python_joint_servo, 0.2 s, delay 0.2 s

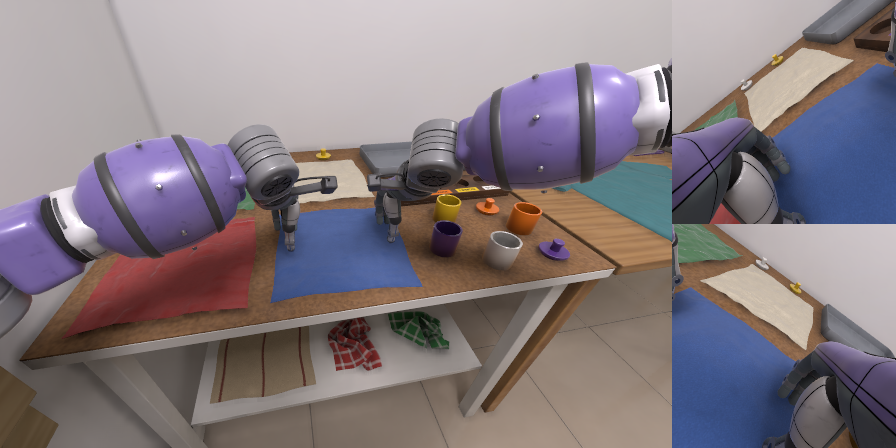R joints -24 138 47 100 70 -47 72, 632 -209 38, 1 0 -100, 100 -7 1, 45, tips 15 17 124, 21 77 125, 4 77 125, -12 77 122. L joints 120 17 -82 84 50 -78 64, 645 -15 38, 1 0 -100, -100 7 -1, 45, tips 15 -17 124, 21 -77 126, 4 -77 125, -12 -78 122. Torso joints 266. Base. Head -12 35. Camera 213 -18 364, 80 -16 -58, -20 -98 0
right.servo_j([-0.414, 2.407, 0.815, 1.745, 1.220, -0.814, 1.257])
right.gripper.move(0.045)
right.move_thumb(0.015, 0.017, 0.124)
right.move_index(0.021, 0.077, 0.125)
right.move_middle(0.004, 0.077, 0.125)
right.move_ring(-0.012, 0.077, 0.122)
left.servo_j([2.101, 0.302, -1.432, 1.474, 0.876, -1.368, 1.121])
left.gripper.move(0.045)
left.move_thumb(0.015, -0.017, 0.124)
left.move_index(0.021, -0.077, 0.126)
left.move_middle(0.004, -0.077, 0.125)
left.move_ring(-0.012, -0.078, 0.122)
torso.move(0.266)
base.move(0.000, 0.000, 0.000)
head.move(-0.202, 0.618)

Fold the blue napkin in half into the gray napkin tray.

right.servo_j([-0.458, 2.403, 0.803, 1.761, 1.112, -0.784, 1.347])
right.move_thumb(0.015, 0.016, 0.124)
left.servo_j([2.077, 0.312, -1.472, 1.489, 0.835, -1.323, 1.161])
left.move_ring(-0.012, -0.077, 0.122)
